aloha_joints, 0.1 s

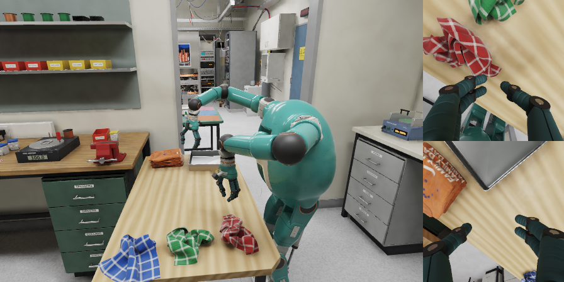R joints 99 71 -86 105 95 -73 -85, 496 -226 201, 17 5 -98, -75 65 -10, 75, tips 0 -47 146, 12 45 147, -12 45 146. L joints 83 79 -78 130 -91 77 15, 346 238 126, 0 -1 -100, 59 -81 1, 23, tips 0 21 146, 12 -19 147, -12 -19 147. Torso joints 481. Base. Camera 495 1114 668, -9 -94 -32, -99 10 -2
[1.442, 1.375, -1.367, 2.262, -1.584, 1.339, 0.264, 0.18, 0.000, 0.021, 0.146, 0.012, -0.019, 0.147, -0.012, -0.019, 0.147, 1.734, 1.235, -1.495, 1.825, 1.666, -1.277, -1.480, 0.59, 0.000, -0.047, 0.146, 0.012, 0.045, 0.147, -0.012, 0.045, 0.146, 0.481, 0.000, 0.000, 0.000]

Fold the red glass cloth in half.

[1.427, 1.349, -1.405, 2.256, -1.626, 1.309, 0.353, 0.17, 0.000, 0.020, 0.146, 0.012, -0.019, 0.147, -0.012, -0.019, 0.147, 1.727, 1.259, -1.492, 1.857, 1.687, -1.276, -1.343, 0.56, 0.000, -0.044, 0.146, 0.012, 0.042, 0.147, -0.012, 0.041, 0.147, 0.482, 0.000, 0.000, 0.000]
